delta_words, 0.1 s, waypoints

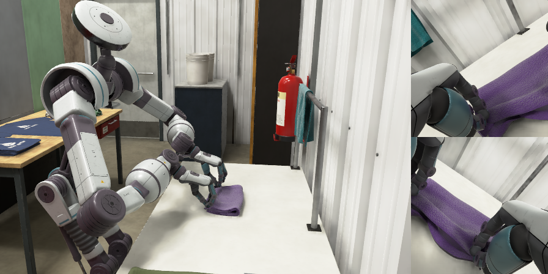R 8 682 1444, 25 97 -3, 96 -25 -12, 0, tips 23 56 149, 33 66 154, 6 62 151. L 60 660 1621, 27 96 -3, -95 27 13, 0, tips 22 -56 151, 33 -65 154, 6 -65 152. Base. Camera 1502, 0 26 97, 100 0 0

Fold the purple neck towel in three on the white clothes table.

R right 2 up 5 tipleft 1t502520490i496482491m500497499 L down 1t503476488i496518492m501507497 B500500500
